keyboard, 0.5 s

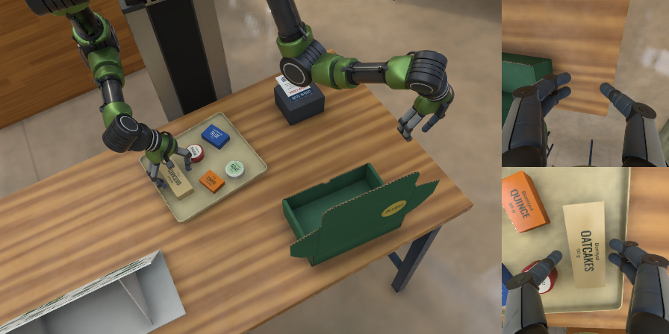R -334 1108 686, 9 99 -14, -84 0 -55, 69, tips 0 -44 146, 12 43 147, -12 42 147. L 333 999 715, -16 98 -6, 91 17 39, 42, tips 0 31 146, 12 -29 147, -12 -29 147. Base. Camera 1141, -9 84 53, 99 10 0

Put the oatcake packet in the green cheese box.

R> f6 L> x1
